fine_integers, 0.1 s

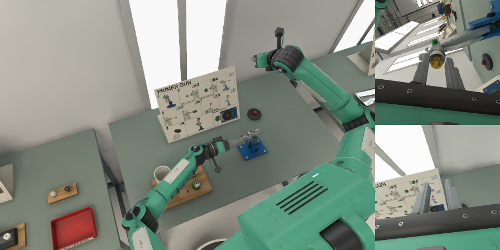R 635 -485 447, 75 -20 -63, -26 -97 0, 26. L 477 -313 173, -20 -98 0, 48 -10 -87, 28. Base. Camera 114 189 1180, 46 -29 -84, -55 -84 -1
63540,-48455,44689,27206,-3598,12941,2624,47653,-31292,17300,7259,19423,-20571,2763,0,0,0

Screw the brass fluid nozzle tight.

63544,-48440,44694,27206,-3596,12940,2624,47684,-31298,17273,7240,19448,-20576,0,5,5,3
